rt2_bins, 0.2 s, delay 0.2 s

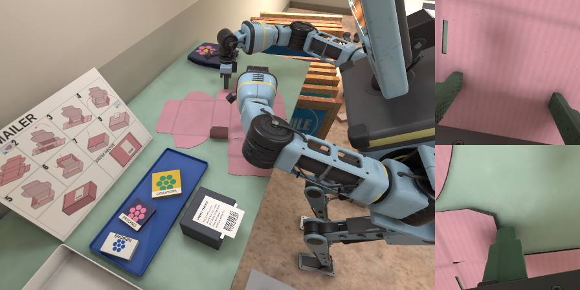R 636 -286 20, -1 6 -100, 18 -98 -6, 0. L 485 -72 15, 1 0 -100, 16 -99 0, 99. Base. Camera 423 593 641, 19 -63 -75, -96 -27 -2

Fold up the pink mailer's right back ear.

0 127 134 138 151 131 128 252 128 128 128 128 128 128 25 128 128 128
